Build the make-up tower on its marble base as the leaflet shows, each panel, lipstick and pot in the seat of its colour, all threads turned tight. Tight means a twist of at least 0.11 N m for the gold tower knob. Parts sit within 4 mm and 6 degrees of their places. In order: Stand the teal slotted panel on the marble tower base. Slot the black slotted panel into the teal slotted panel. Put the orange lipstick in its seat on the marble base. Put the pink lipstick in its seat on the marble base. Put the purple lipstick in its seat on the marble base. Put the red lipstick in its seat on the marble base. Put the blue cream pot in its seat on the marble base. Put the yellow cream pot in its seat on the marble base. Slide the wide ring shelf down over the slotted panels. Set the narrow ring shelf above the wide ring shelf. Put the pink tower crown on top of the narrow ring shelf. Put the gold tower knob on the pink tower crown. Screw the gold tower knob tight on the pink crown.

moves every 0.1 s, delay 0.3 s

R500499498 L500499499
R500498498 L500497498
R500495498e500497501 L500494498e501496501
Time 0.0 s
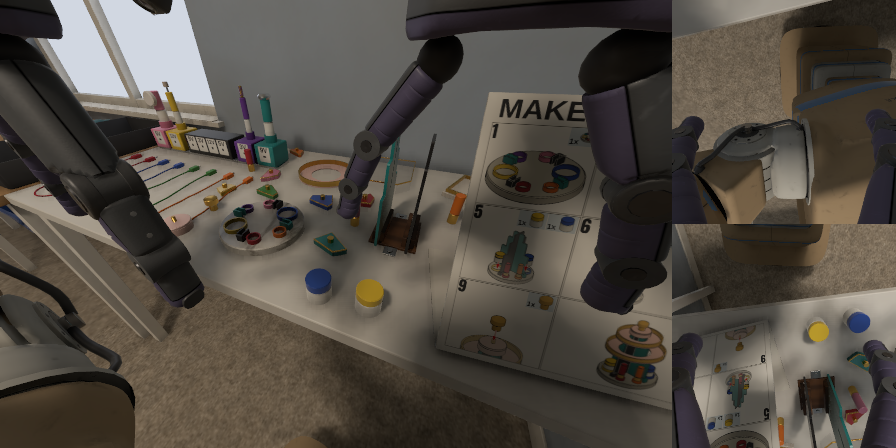C537 R517520275500600500415500553126t500426646i500574647e552481229 L464520276500600500585500447126t500575646i500426647e412477284 E532537

R500490498e499493500 L500490498e501491501
R500486498e499489500 L500486498e501487501
R501483498501500500500e499486500 L500482498e501484501
R500480498e498483500 L500479498501500500500e501481501
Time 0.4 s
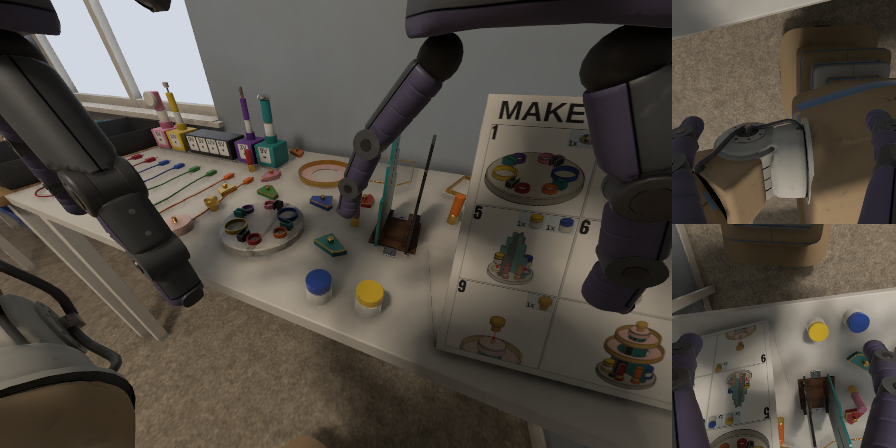C537 R517520275500600500415500553126t500426646i500574647e552482229 L464520276500600500585500447126t500575646i500426647e412477284 E532537

R500476498e498481500 L500475498e500479501
R500473498e498482502 L500472499e498480501
R501473499e498482502 L500471499e497480501
R501476499e498482501 L500475498e499480501
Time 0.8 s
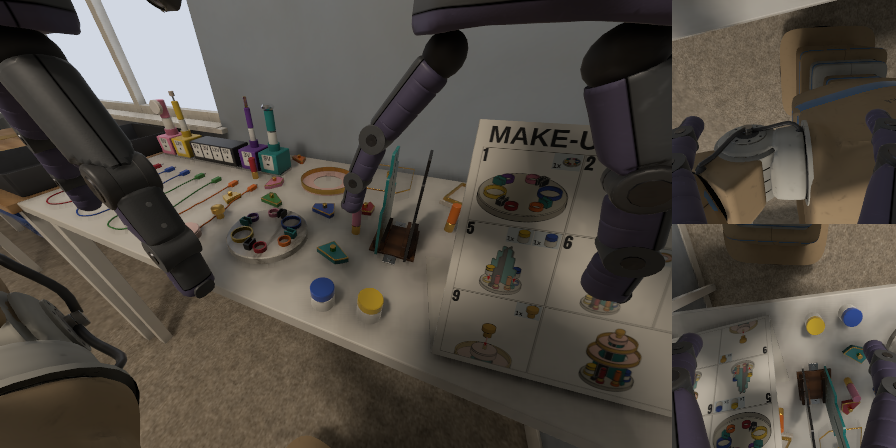C537 R518520277500600500415500553126t500426646i500574647e553483230 L465520277500600500585500447126t500575646i500426647e413478286 E532537

R500479499e498481500 L499477497e500479499
R500479498e498481500 L498477496501500499500e499478497
R500476498e498480501 L498474495502500499500e497477495
R500477498e498480501 L498474494502500499500e497477495
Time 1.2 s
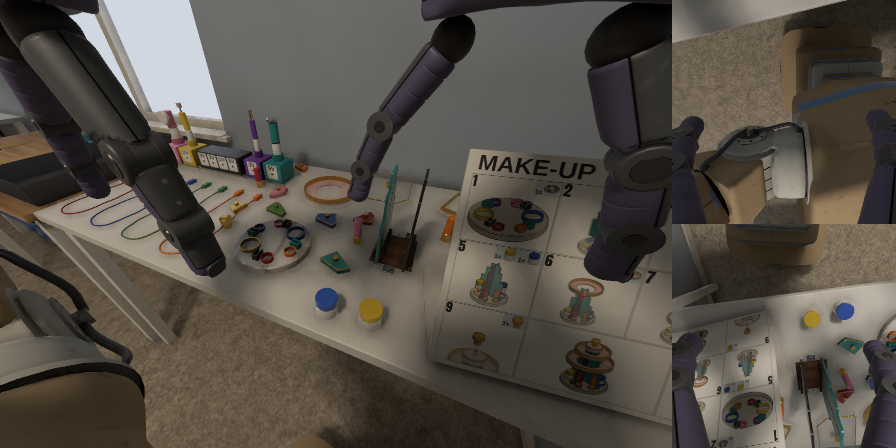C537 R519519279500600500415500553126t500426646i500574647e553484231 L466518279500600500585500447126t500575646i500426647e413478287 E532537

R501478498e498481501 L498475494e497478496
R501477499e498481501 L498475495501500499500e497479496
R501478499e498481500 L498476496502500499500e497478496
R500479498e498481500 L498477495e498478496
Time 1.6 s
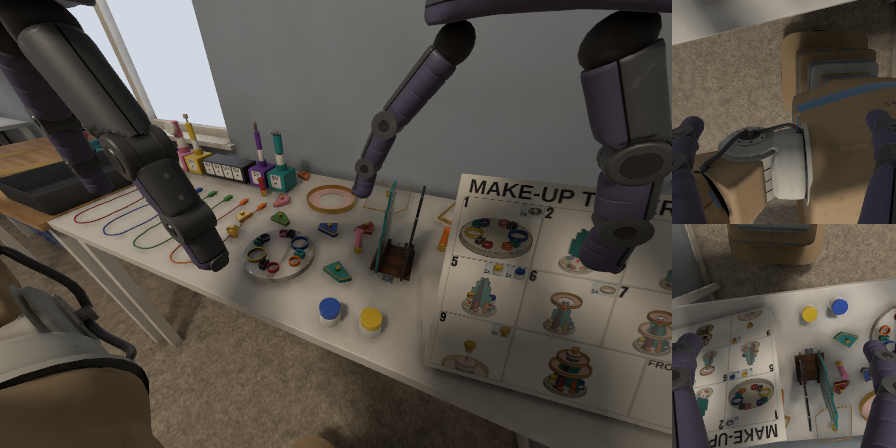C537 R520519280500600500415500553126t500426646i500574647e554484233 L466518279501600503585500447126t500575646i500426647e413478287 E532537

R500477498e498480500 L498475495501500499500e497478496
R501477498e498479499 L498475495501500499500e498478497
R500478498e498478498 L498476496e498478497
R500476497e497478498 L499475496502500500500e498478496
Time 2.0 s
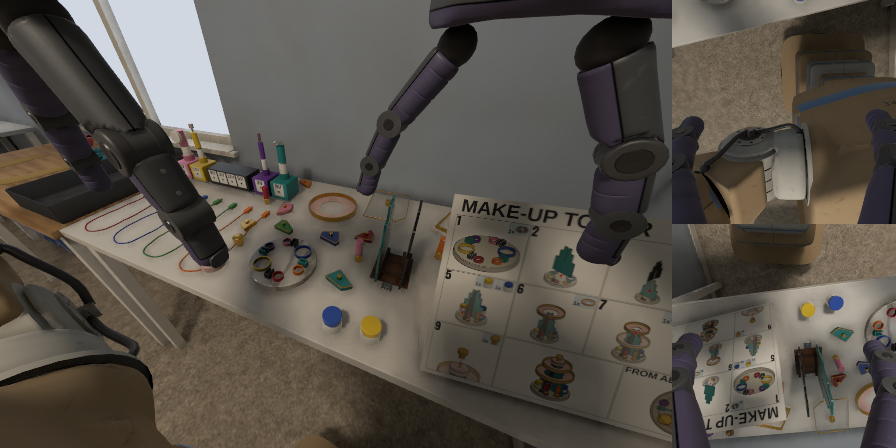C537 R521519282500600500415500553126t500426646i500574647e554485234 L466517279502600504585500447126t500575646i500426647e413478286 E532537

R499476496501500499500e497479498 L499476495e498479496
R499476496e497479498 L499477495501500499500e498479497
R499475496501500499500e497479498 L499476496501500499500e498479498
R499475496e498478498 L499476496e498479498
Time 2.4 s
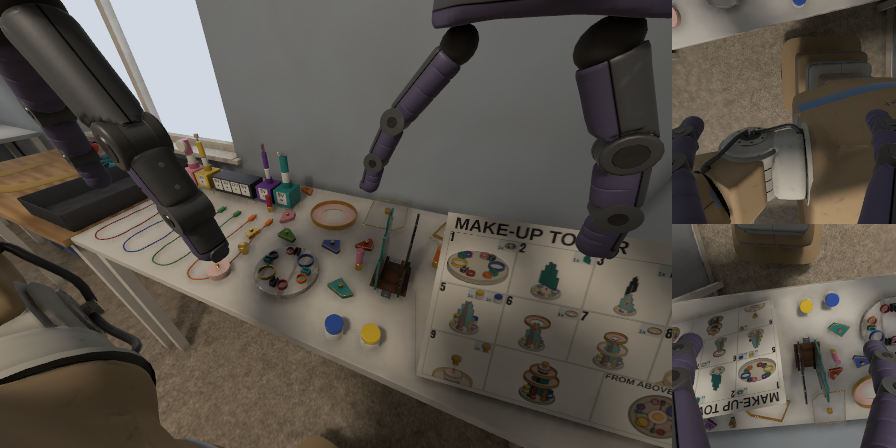C537 R522519283500600500415500553126t500426646i500574647e554485234 L466516280503600506585501447126t500575646i500426647e412478286 E532537

R499478496501500500500e499479498 L499478496501500500500e499479498
R499477496e499479499 L499477496e498479498
R499475496501500500500e498479499 L499476497501500499500e498479498
R499475496501500499500e498479499 L499477497e498479498
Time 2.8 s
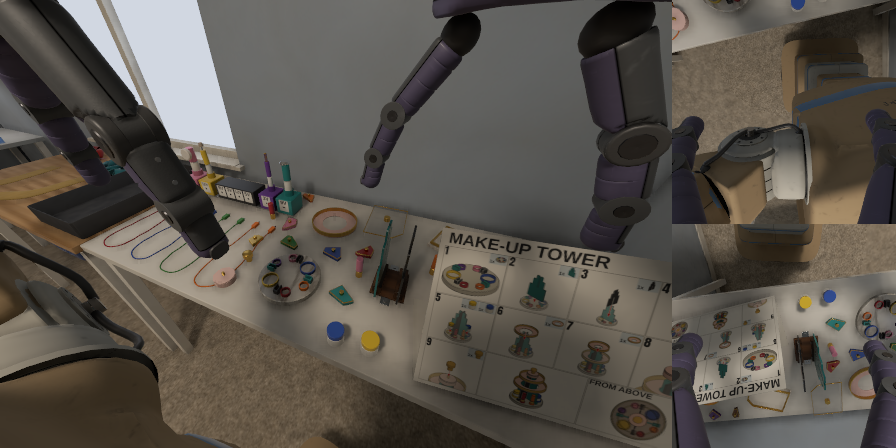C537 R522518283501600501415500553126t500426646i500574647e554484234 L466516280504600507585500447126t500575646i500426647e412478285 E532537

R499476496501500499500e498478498 L499477496e499478498
R500477497e498478498 L499477496501500500500e499479499
R500477497501500500500e499478499 L499477497e499479499
R500477496e499479499 L499477497e499479499
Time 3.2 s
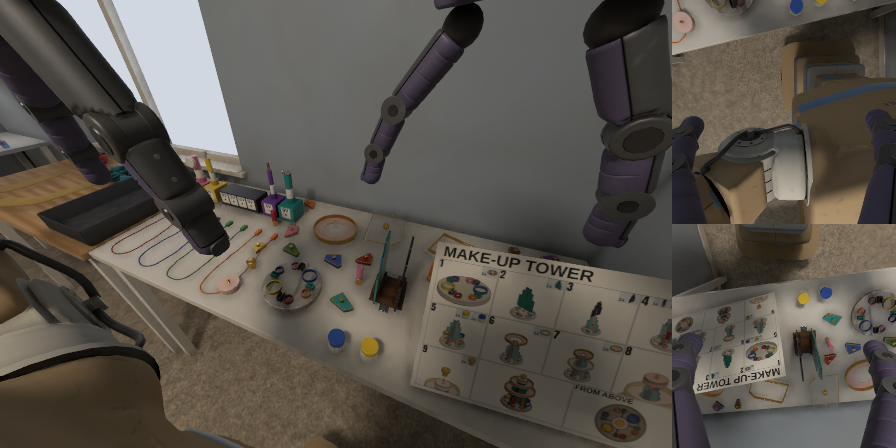C537 R522517283502600503415500553126t500426646i500574647e554484234 L466516280505600508585500447126t500575646i500426647e412478285 E532537

R499476496501500500500e498479500 L500477497501500500500e499479498
R499476497e498480500 L500477497e499479498
R500478497501500499500e498480500 L500478497501500499500e499479499
R500482497e499479499 L499482497e501479501
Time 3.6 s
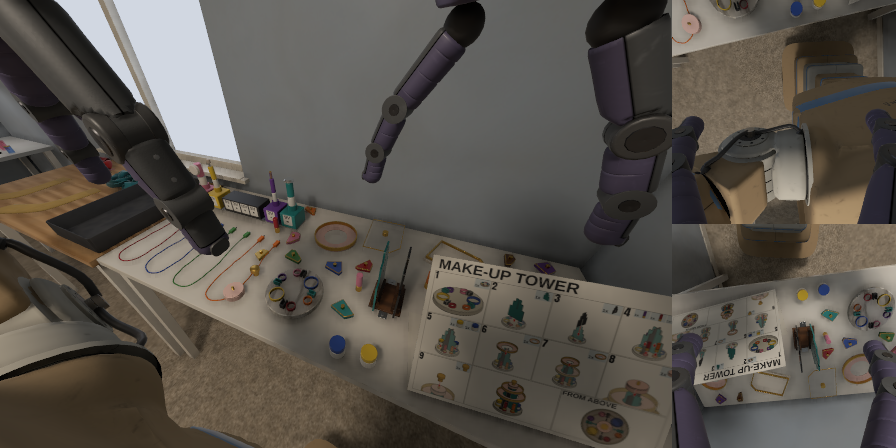C537 R522517283502600504415500553126t500426646i500574647e554483233 L466516280505599509585500447126t500575646i500426647e412478285 E532537

R500486497e499480499 L500485497e502480501
R500490498e500487499 L500489497e502487501
R501493498 L501494498e501495501
hold
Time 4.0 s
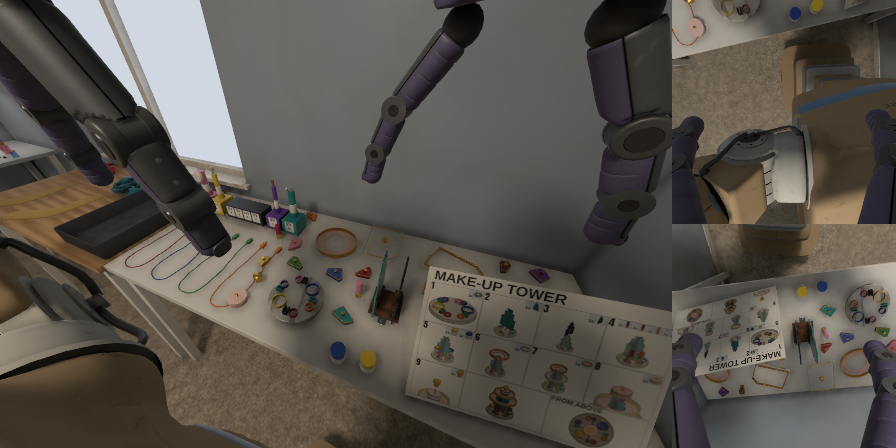C537 R522517284503600505415500553126t500426646i500574647e554483233 L466516280506599510585500447126t500575646i500426647e412478285 E532537

hold
hold
hold
L500498498
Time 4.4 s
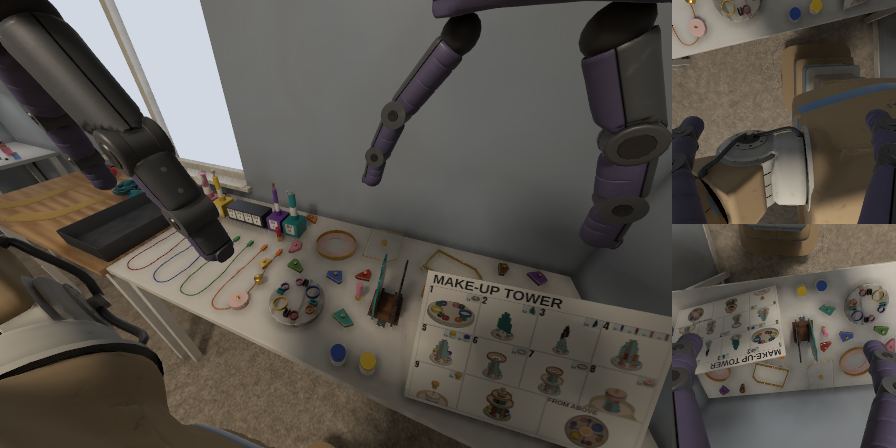C537 R522518284503600505415500553126t500426646i500574647e553482233 L467517280506599510585500447126t500575646i500426647e413476285 E532537

L499498497499499500500
L497498497498498499500
R500499498 L495498496495496499500e489504497
L493497495493494498500e485506495
L492496494491493496500e481508495
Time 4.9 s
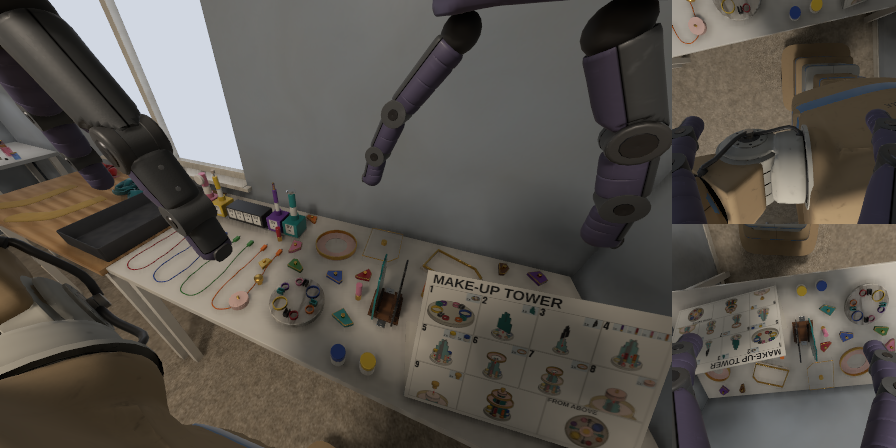C537 R522517284503600505415500553126t500426646i500574647e553482233 L466517280506599509585499448126t500575646i500426647e412476285 E532537

L491496494488493494500e477512496
L492495494486492492500e474515496
L494493494484492490500e472519496
L497491495481492486500e469523496
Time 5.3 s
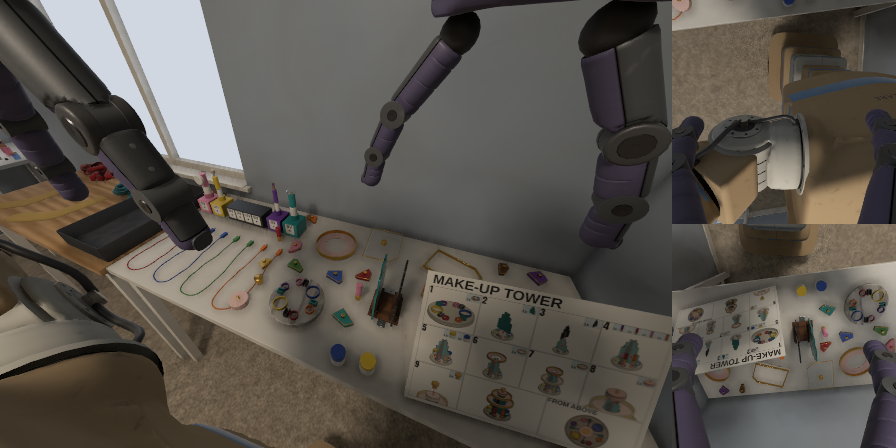C537 R522518284503600505415500553126t500426646i500574647e553482233 L463516278510599498589490456126t500575646i500426647e406479283 E532537

L499488498479492482500e468527497
L501486503479492479500e469531499
L504483509478493475500e469536502
L506482516479493473500e472540505
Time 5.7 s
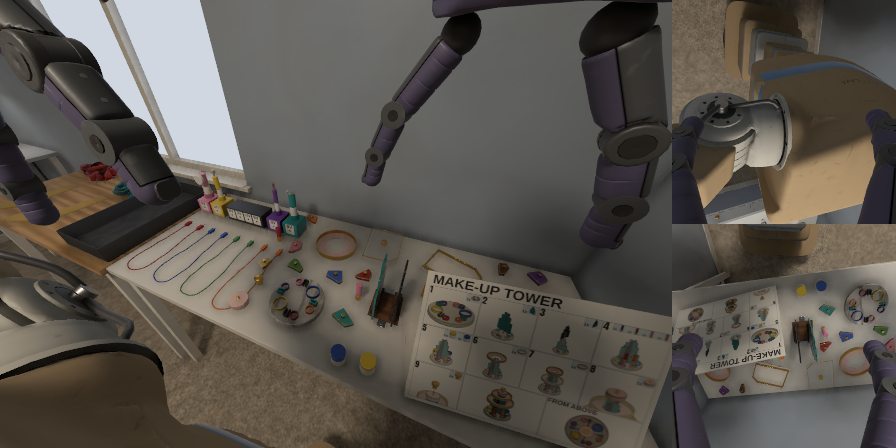C537 R522518284503600505415500553126t500426646i500574647e554482233 L462514276528593476589465472126t500575646i500426647e395487281 E532537

L507481524479493471500e474544508
L508485532480492472500e479545512
L511490539481492473500e485546515
L515498545483491475500e491544519
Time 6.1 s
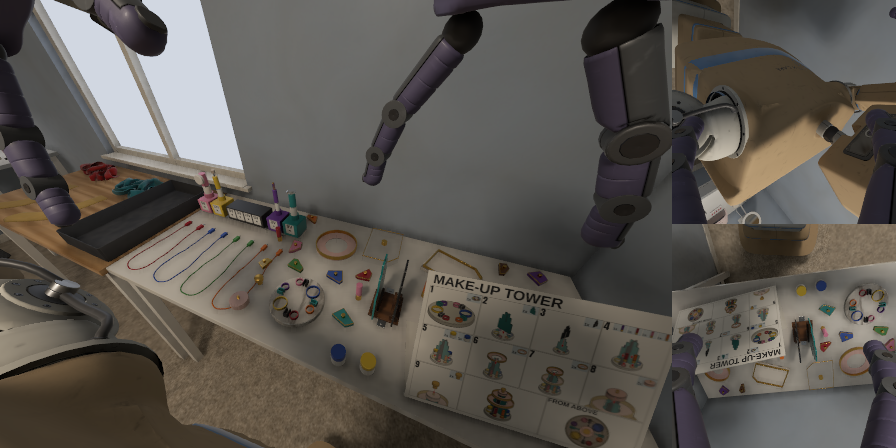C537 R522517284503600505415500553126t500426646i500574647e554482233 L464506281562564455571430498126t500575646i500426647e382501282 E532537

L520508547485491479500e497540522
L528520547487491484500e503539527
L536532543490491491500e509534531
L543544535494492498500e514526532
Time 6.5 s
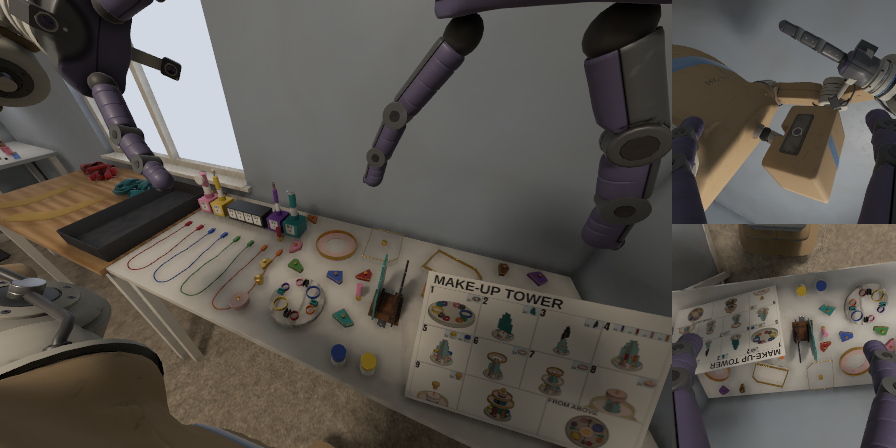C537 R523518284503600505415500553126t500426646i500574647e554482232 L470503299584522451539412526126t500575646i500426647e376520289 E532537

L547554524498494504500e518519531
L549566514503496510500e522515531
L545574503508498516500e525511531
Re499502503 L536578495514501520500e527499528
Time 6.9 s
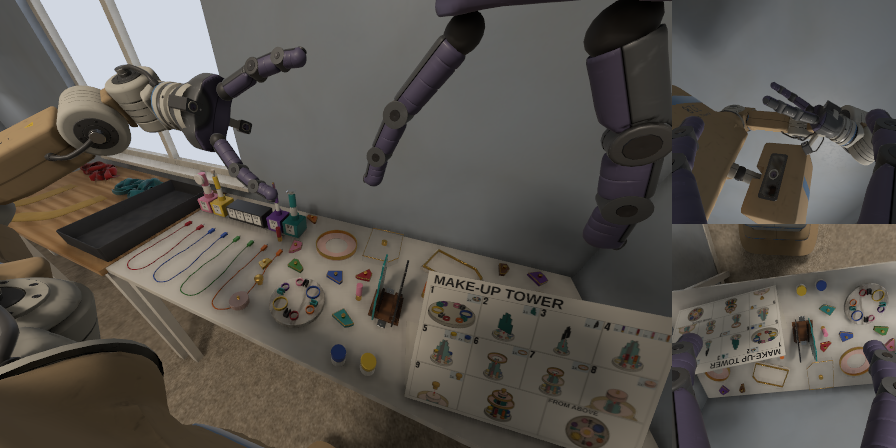C537 R523518283503600505415500553126t500426646i500574647e554482232 L485518317590506458525413541126t500575646i500426647e380535302 E532537

L524581491518504523500e526493526
L510580490521507526500e528486523
L496576493523510527500e528483521
L483571498526512527500e527480517
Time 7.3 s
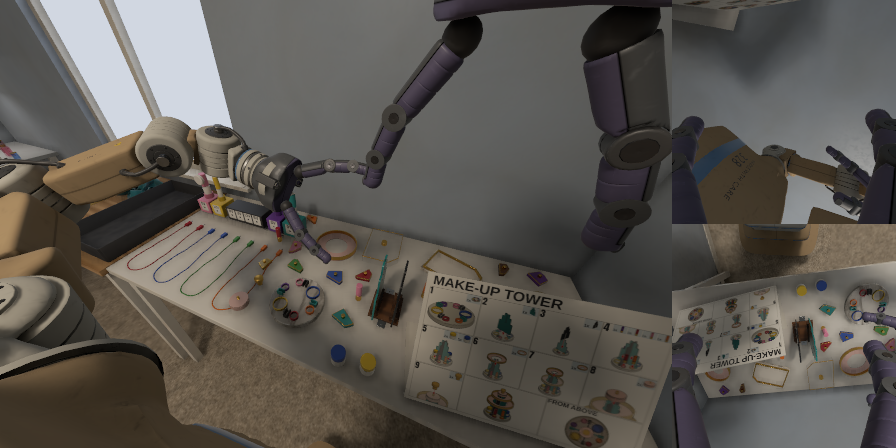C537 R523518283503600505415500553126t500426646i500574647e554481232 L502551318586532460545416530126t500575646i500426647e390539315 E532537

L471563503526514527500e526477513
L462551509525514527500e524477510
L458539515523514525500e523478507
L456529518521514524500e520478505
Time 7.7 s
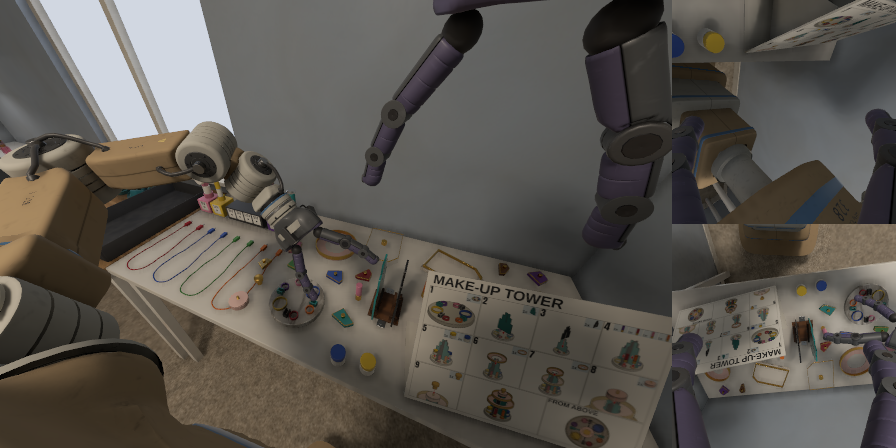C537 R522517283503600505415500553126t500426646i500574647e554482232 L498584317561572466575434495126t500575646i500426647e401533324 E532537

L458519519518513522500e517478503
L461511518515511519500e515481501
L466505516512509517500e512485501
L474501512509507513500e510489501
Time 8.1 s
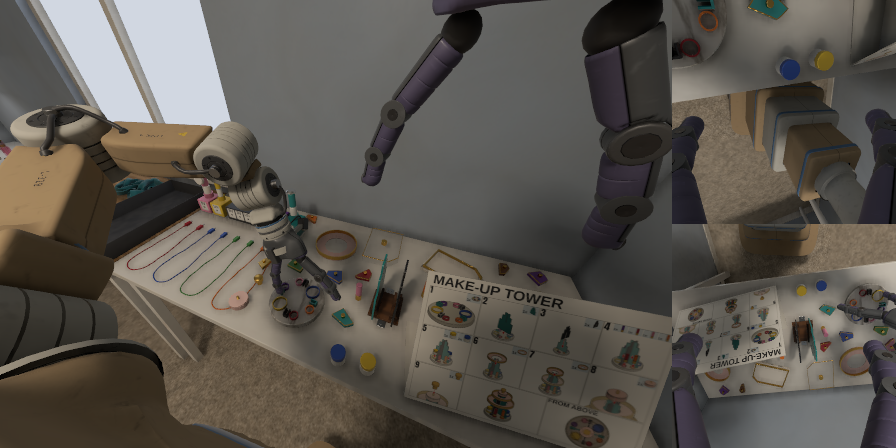C537 R522517283503600505415500553126t500426646i500574647e553482232 L480600325526595484588470462126t500575646i500426647e409524327 E532537

L482499508506505509500e508491500
L490499505504503505500e505495500
Le503500501
L500498498501500501500
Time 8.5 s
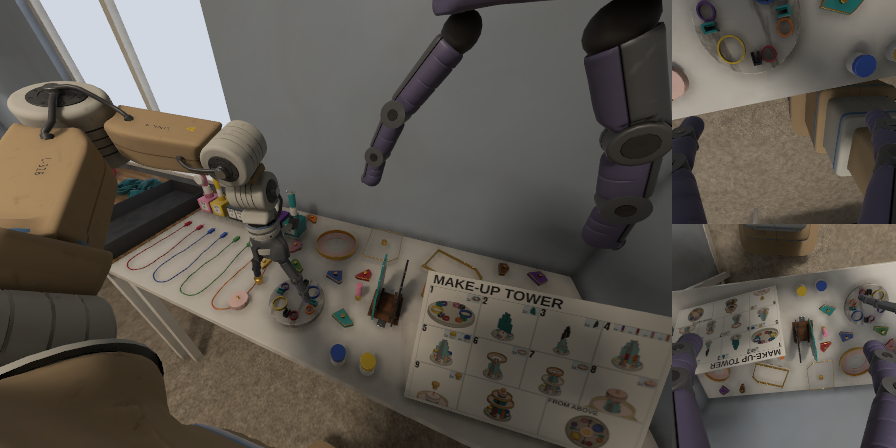C537 R522518283503600505415500553126t500426646i500574647e553482232 L466603332503600498585496448126t500575646i500426647e413517327 E532537

L501498498
hold
hold
hold
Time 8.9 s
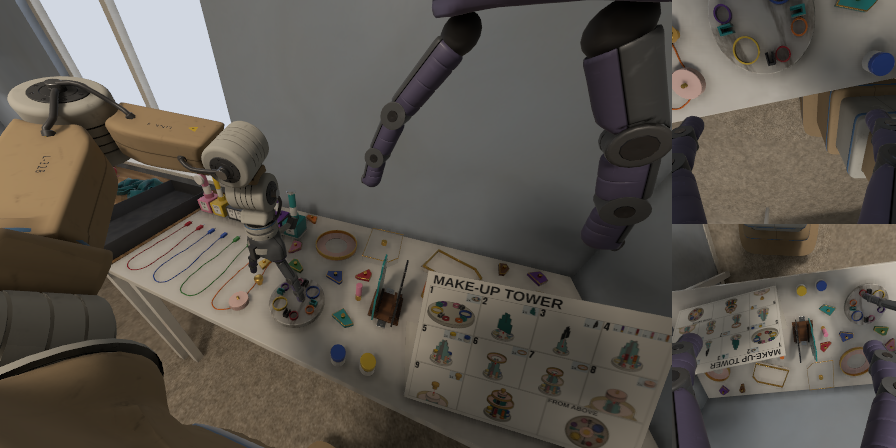C537 R522518283503600505415500553126t500426646i500574647e554482232 L464603333500600500585500447126t500575646i500426647e414516327 E532537

L501498497
L501497496
L501497497
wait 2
B501502502
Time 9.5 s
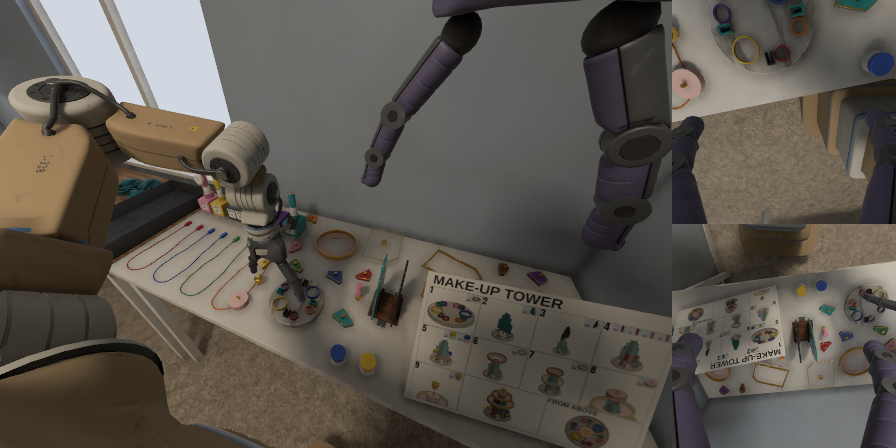C537 R522518283503600505415500553126t500426646i500574647e554482232 L464603333500600500585500447126t500575646i500426647e414516327 E532537

B504512510
B508526523
B511540535
B514550544
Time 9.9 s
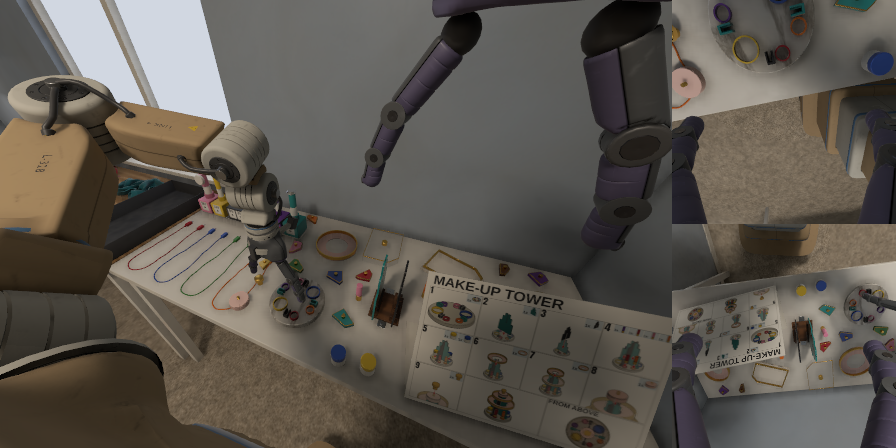C537 R522518283503600505415500553126t500426646i500574647e553482232 L464603333500600500585500447126t500575646i500426647e415516327 E532537

B516555548
B516556549
B513548542
B511538534
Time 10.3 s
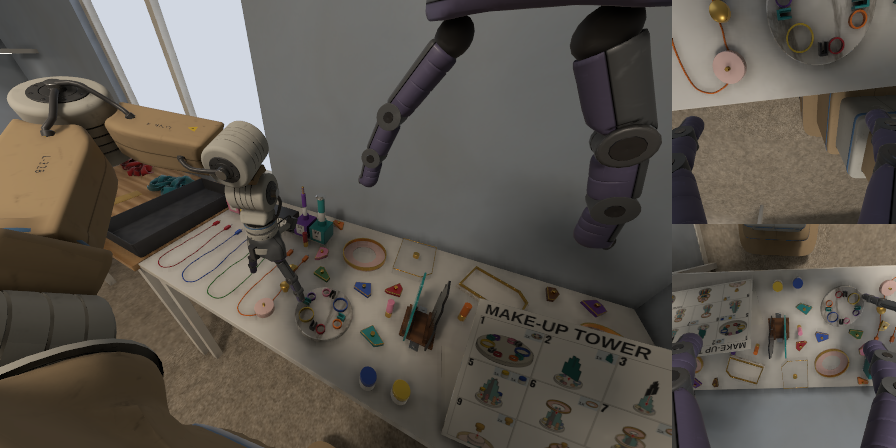C537 R522518284503600504415500553126t500426646i500574647e555482230 L463603333500600500585500447126t500575646i500426647e418516326 E532537

B507525522
B504512510
B506511510
B513520521
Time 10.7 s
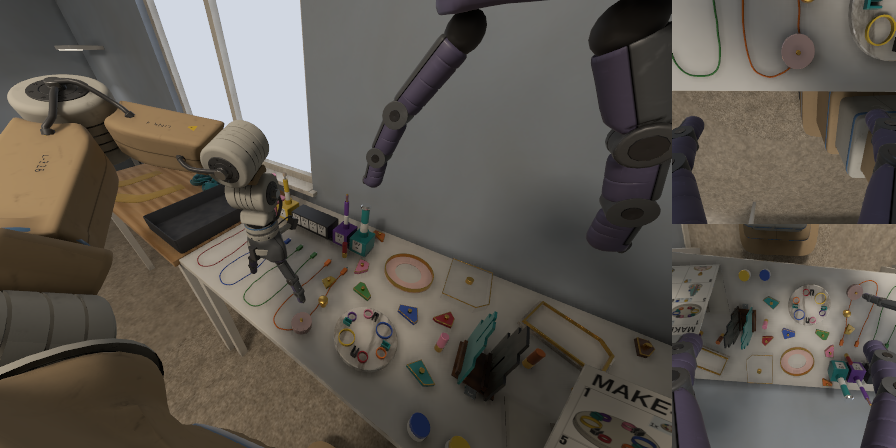C537 R523517283504600504415501553126t500426646i500574647e556481229 L465603332500600500585500447126t500575646i500426647e418516325 E532537

B520534534
B525545544
B528551549
B529551550
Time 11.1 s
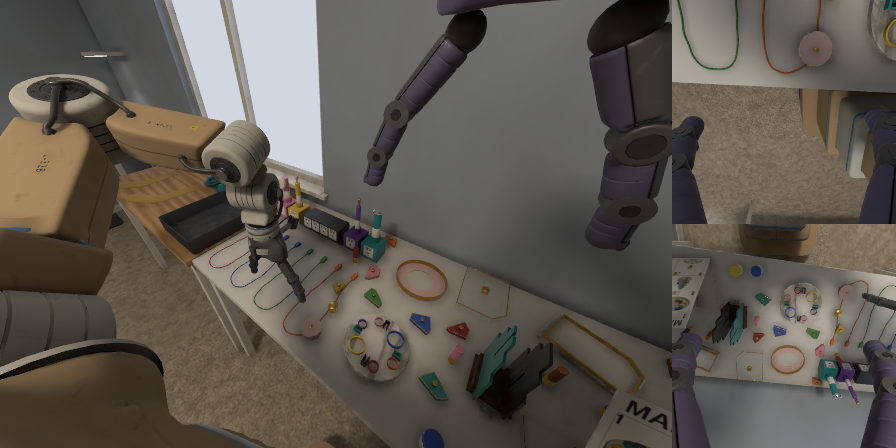C536 R522517284503600505415499553126t500426646i500574647e553482232 L464602333499600501585501447126t500575646i500426647e415516329 E532537

B525544544
B521536536
B513523523
B506510510
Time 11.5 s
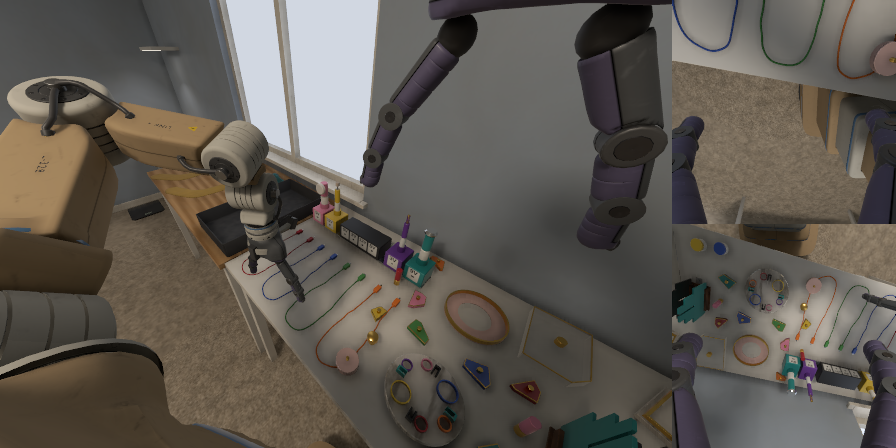C537 R522518283503600504415501553126t500426646i500574647e555482228 L464603332500600500585500447126t500575646i500426647e418516324 E532537

hold
hold
hold
hold
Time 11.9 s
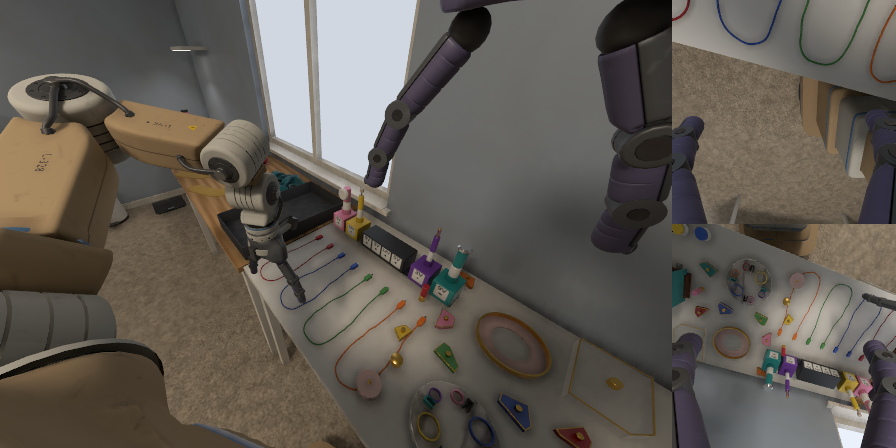C537 R523517282503600504415501553126t500426646i500574647e555481230 L465603331500600500585500447126t500575646i500426647e416515326 E532537

hold
hold
hold
hold
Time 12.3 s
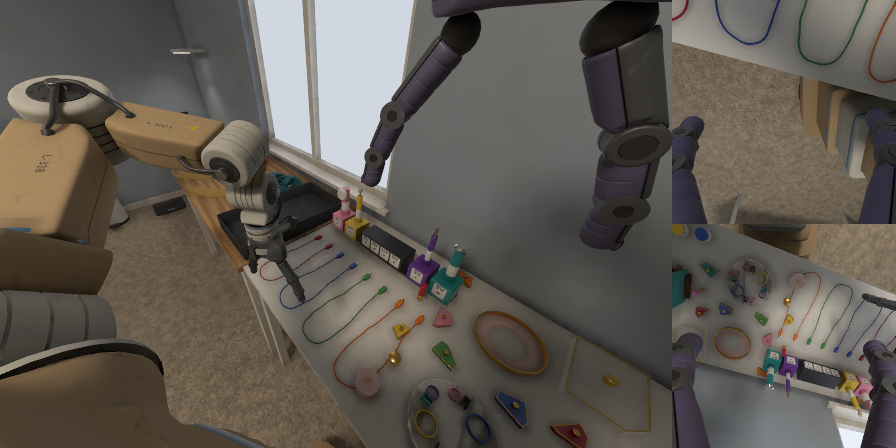C537 R522518283503600504415500553126t500426646i500574647e553482232 L464603333500600500585500447126t500575646i500426647e414516327 E532537

hold
hold
E491502
E469508
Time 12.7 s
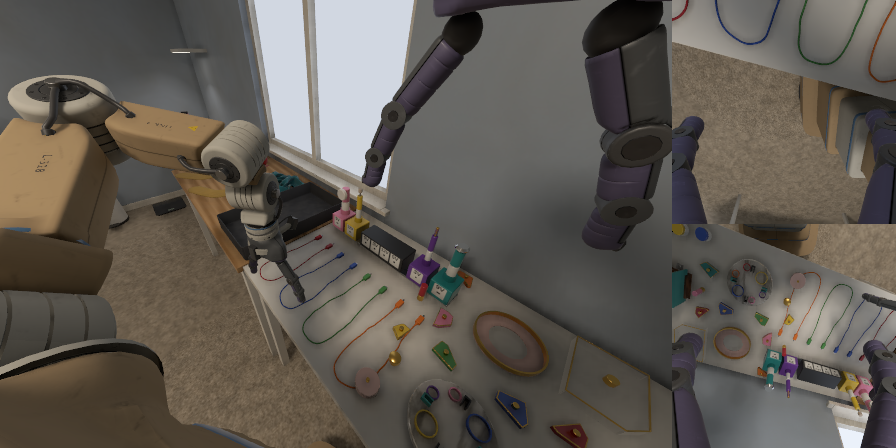C537 R522518283503600505415500553126t500426646i500574647e553482232 L464603332500600500585500447126t500575646i500426647e414516327 E532537

E436516
E402524
E374531
E357535
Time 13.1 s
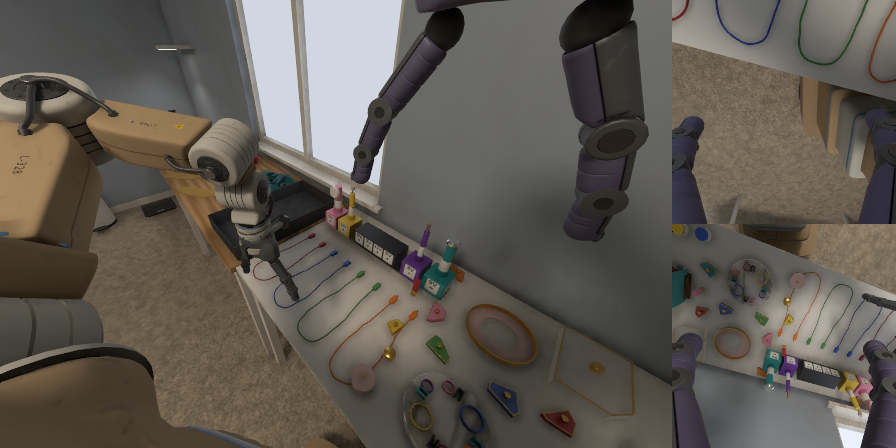C538 R519517285503600505412500548126t500426646i500574647e553481236 L457602330500600500588500452126t500575646i500426647e408515322 E529537

E354536
E365534
E389528
E424519
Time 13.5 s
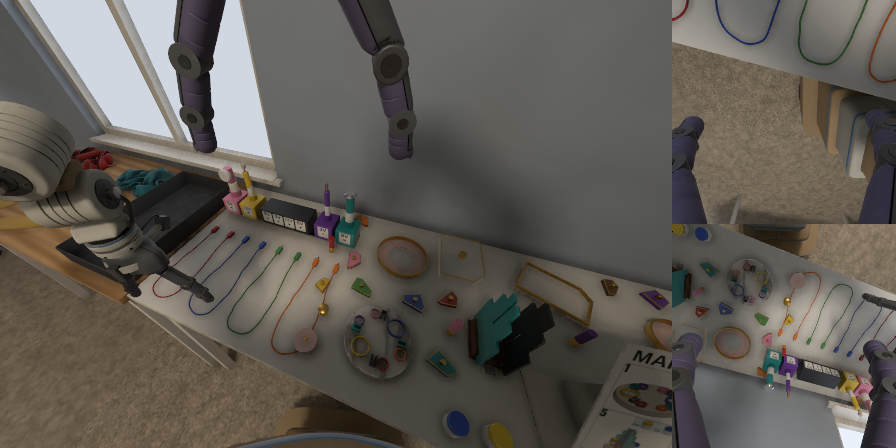C545 R487514288500600506400500499126t500426646i500574647e541478262 L412599298500600500600500501126t500575646i500426647e373512266 E500545

hold
hold
hold
hold
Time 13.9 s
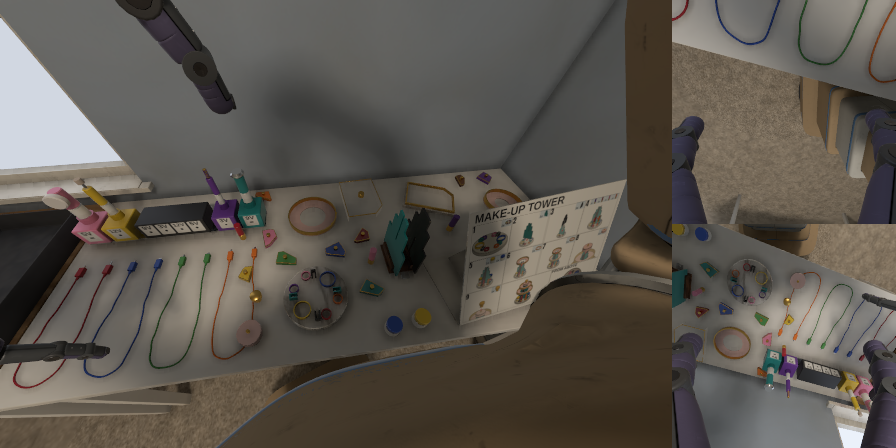C551 R463512279498600505410500457126t500426646i500574647e523476278 L390597257500600500590500543126t500575646i500426647e368510212 E475551

hold
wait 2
R502501501500509500500t500512500i500488500 L508492503500494500500
R502503502499520501500 L515484507500487500500
R502506504499531501500t500511499i500489499 L523476512500480500500e511479515
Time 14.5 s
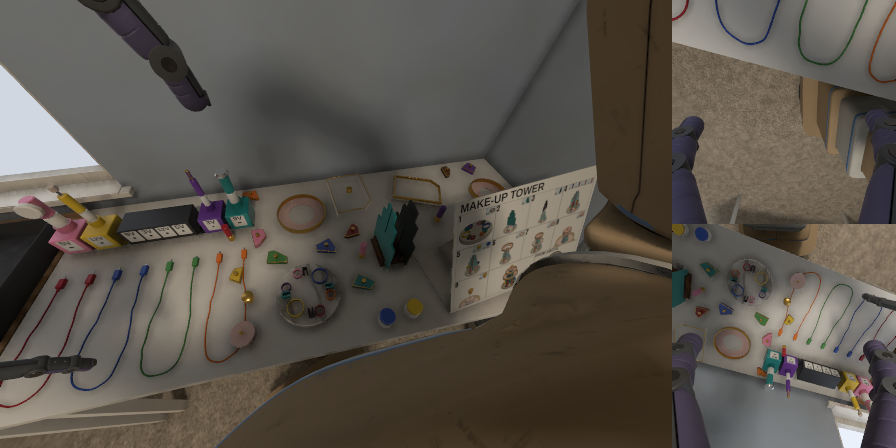C552 R460512277498600505412500452126t500426646i500574647e520476280 L389597250500600500588500548126t500575646i500426647e370510204 E471552

R502507506499539501500t500507499i500490499 L529470515500474500500e517471518
R501508506500544501500t500506500i500489500 L532466517500471500500e519471519
R500509506500546502500t500506500i500488500 L534464518500469500500e521473520
R499509506500546502500t500506500i500488500 L533465518500469499500e525470517
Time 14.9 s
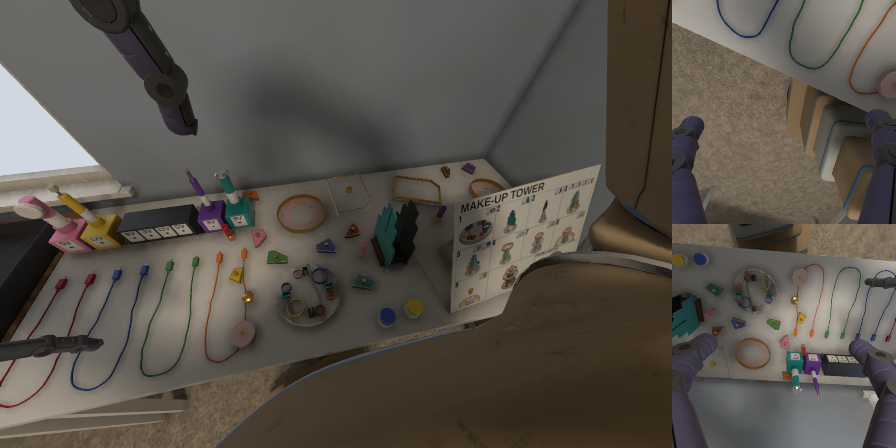C552 R460514279499600505402500483105t500439646i500560647e521475279 L395590254500600500575500566126t500575646i500426647e372505208 E471552

R500508506500546502500t500507500i500488500 L531467517500471499500e525473514
R500508506500546501500t500507500i500488500 L526473514500476500500e520481512
R500508506500546501500t500508500i500488500 L519480509500482500500
R500509506501546501500t500508500i500488500 L510489505
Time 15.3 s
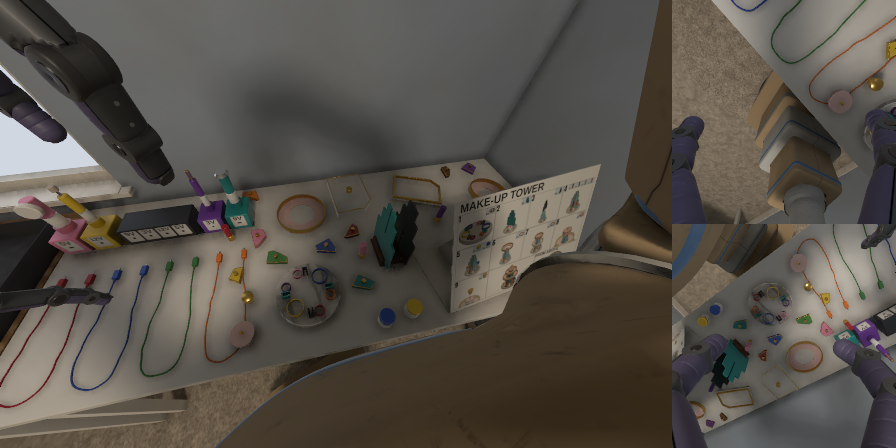C552 R459518282500600504412498547083t500447646i500546647e523473275 L408576262500600500540500592126t500575646i500426647e381492215 E471552

R500508506501545501500t500508500i500488500 L504496501500497499500
R500508505501545501500t500508500i500490500
R501507504501537501500t500511500i500495500
R502503502501519501500t500512500i500496500
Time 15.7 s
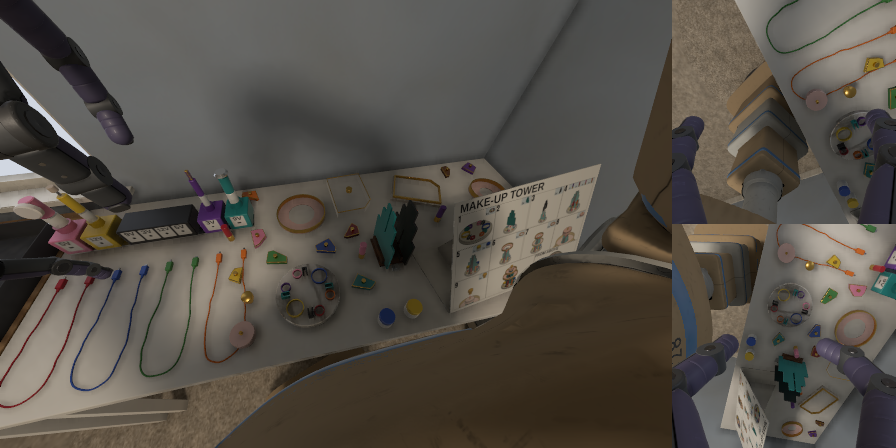C552 R458522284502600504454498589063t500455646i500534647e523472272 L414569265499600500520500598126t500575646i500426647e387486219 E471552

R502499500501505501500t500512500i500498500
Rt500503499i500492498
R502499499t500511497i500480494
Rt500504499i500494499
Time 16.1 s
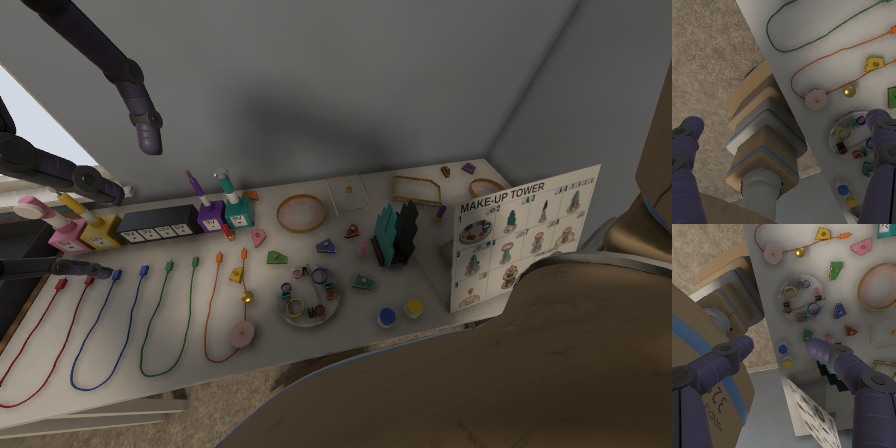C552 R458525286503600503502497600039t500469646i500525647e523472271 L414569265500600500520500598126t500575646i500426647e387486219 E471552

R502499500t500512497i500489496
R503498500t500498502i500512503
R504498500t500496502
hold
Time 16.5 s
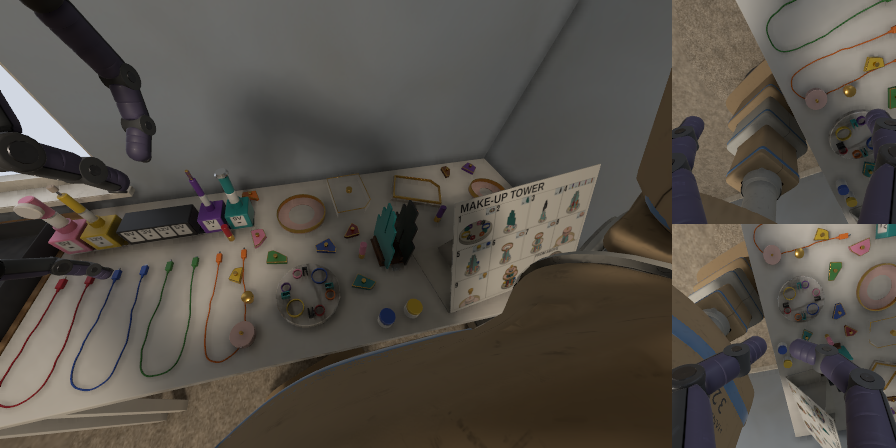C552 R458524286503600504502496600018t500478644i500513644e523472271 L414569265500600500520500598126t500575646i500426647e387486219 E471552

hold
hold
hold
R506503505500509500500
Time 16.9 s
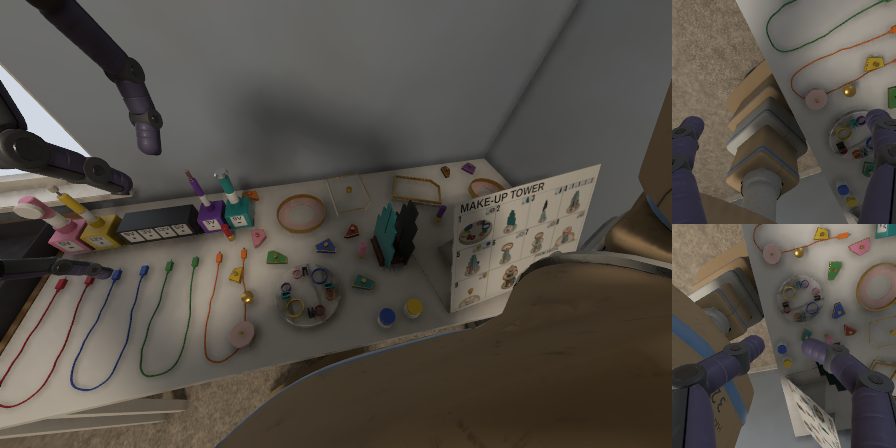C552 R458524286503600504502496600030t500476646i500523646e524471271 L414569265500600500520500598126t500575646i500426647e387486219 E471552

R511507511500519501500
R516512519501530501500
R520516526501539502500
R522518528501544502500
R523518529501546502500
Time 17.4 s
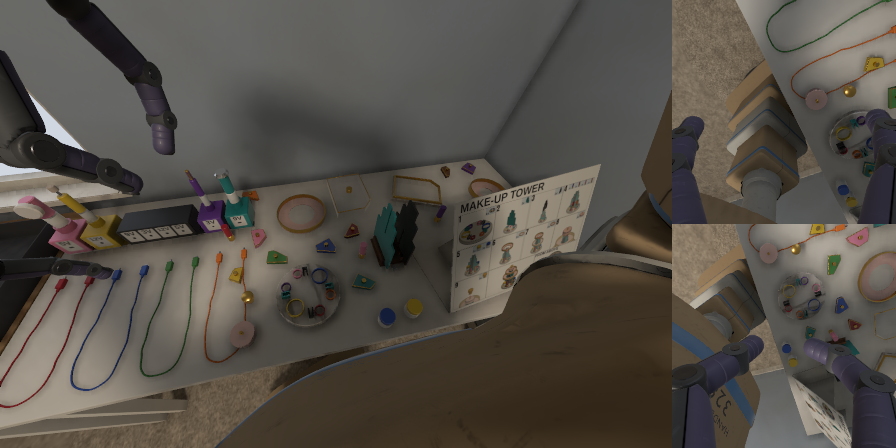C552 R460526288503600503515496599032t500475646i500524646e525471271 L414569265500600500520500598126t500575646i500426647e387486219 E471552

R522518528501544502500e507500520
R522518528501544501500e505503528
R523518528501544501500e505506533
R522518528501545501500e505510537
